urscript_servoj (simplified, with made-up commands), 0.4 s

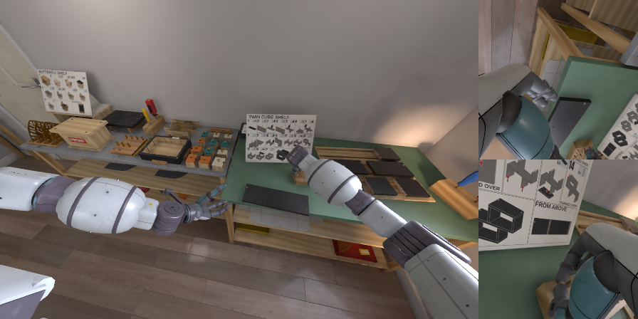R joints 56 31 -59 82 13 -81 82, 799 -220 41, 4 -4 -100, 80 -59 6, 0, tips 24 46 132, 28 69 135, 8 56 79. L joints 85 66 -126 131 -21 -31 -91, 498 145 144, 74 -67 0, 0 0 100, 119, tips 22 13 152, 30 -129 154, 5 -130 154. Torso joints 551. Base. Camera 131 14 754, 70 12 -71, 17 -99 0
right: servoj([0.9750, 0.5342, -1.0348, 1.4247, 0.2204, -1.4074, 1.4244])
right: rq_move(255)
right: set_thumb([0.024, 0.046, 0.132])
right: set_index([0.028, 0.069, 0.135])
right: set_middle([0.008, 0.056, 0.079])
left: servoj([1.4858, 1.1502, -2.1984, 2.2876, -0.3589, -0.5464, -1.5863])
left: rq_move(0)
left: set_thumb([0.022, 0.013, 0.152])
left: set_index([0.030, -0.129, 0.154])
left: set_middle([0.005, -0.130, 0.154])
set_torso([0.551])
set_base([0.000, 0.000, 0.0000])

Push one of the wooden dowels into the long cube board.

right: servoj([0.9897, 0.5619, -1.0233, 1.4994, 0.2491, -1.4383, 1.3809])
right: set_thumb([0.025, 0.051, 0.130])
right: set_index([0.029, 0.064, 0.133])
left: set_thumb([0.022, 0.014, 0.152])
left: set_middle([0.006, -0.130, 0.155])
set_base([0.000, 0.000, 0.0002])
